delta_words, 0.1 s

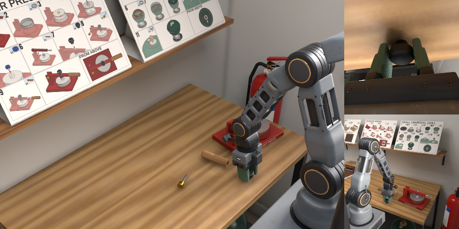R 253 1044 1145, 10 99 -10, 68 1 74, 36. Base. Camera 1068, 0 57 82, 100 0 0

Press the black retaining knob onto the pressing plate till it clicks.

R right 0 close 36
